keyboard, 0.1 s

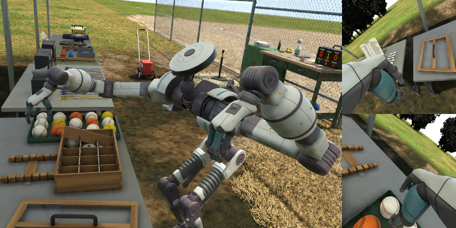R -637 643 1431, 0 100 -1, -77 0 -64, 50, tips 21 9 153, 21 106 154, 9 54 93. L 189 413 786, 1 100 -1, 72 0 70, 15, tips 21 -40 153, 34 -75 155, 9 -76 155. Base. Camera 756, 3 36 93, 100 -10 0

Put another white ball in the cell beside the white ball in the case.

R> f5 x1
